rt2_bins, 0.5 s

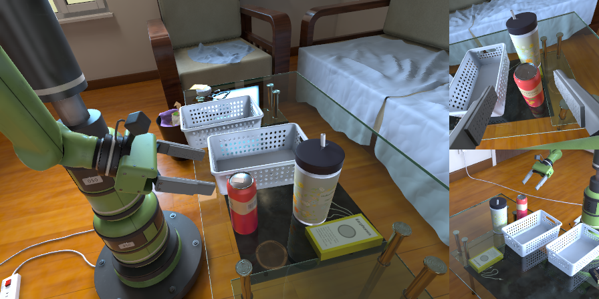R 375 20 191, 59 65 -48, 74 -67 0, 84. Camera 612 -209 477, -50 62 -60, 82 56 -10

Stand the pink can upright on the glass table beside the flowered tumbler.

1 128 128 128 128 128 128 49
